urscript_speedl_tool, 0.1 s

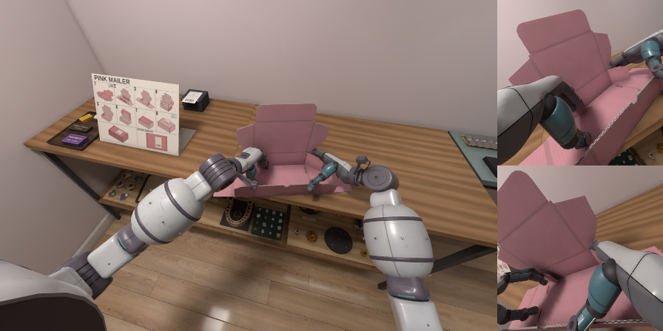R 211 579 481, -88 47 3, 13 17 98, 119, tips 20 -44 130, 30 160 130, 6 161 131. L 40 583 480, 29 93 21, -35 30 -89, 60, tips 22 -17 153, 30 -98 154, 6 -98 154. Base. Head 14 49. Camera 636, 0 75 66, 100 0 0

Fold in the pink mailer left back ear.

speedl(in_tool([0.000, 0.000, 0.000, 0.00, 0.00, 0.00]), a=5) # right
rq_move(0) # right
set_thumb([0.018, 0.000, 0.000]) # right
set_index([0.000, 0.000, 0.000]) # right
set_middle([0.000, 0.000, 0.000]) # right
speedl(in_tool([0.004, -0.006, -0.009, 0.00, 0.00, 0.00]), a=5) # left
rq_move(124) # left
set_thumb([0.000, 0.000, 0.000]) # left
set_index([0.000, 0.000, 0.000]) # left
set_middle([-0.001, -0.001, 0.009]) # left
set_base([0.000, 0.000, 0.00])
set_head([0.00, 0.00])
